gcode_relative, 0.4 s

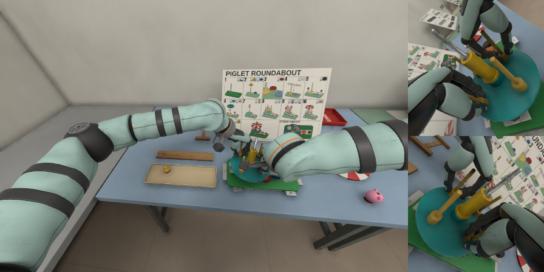R 523 -95 78, 0 0 -100, 99 -12 0, 6, tips 12 28 104, 21 45 106, 5 48 105. L 581 -24 78, 1 -1 -100, -40 92 -2, 6, tips 13 -30 104, 20 -49 105, 4 -50 105. Base. Head 11 26. Camera 228 17 469, 73 17 -67, 18 -98 -5

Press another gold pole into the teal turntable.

T1 G91 G1 X-0.5 Y-0.6 Z4.2 A0.0 B0.1 C-0.9 S0.0
T1 M100 (thumb) 0.0 1.4 -1.1
T1 M100 (middle) 0.5 0.2 0.2
T2 G91 G1 X0.6 Y-0.3 Z3.9 A0.2 B0.2 C-0.9 S0.0
T2 M100 (index) -0.4 1.1 -0.7
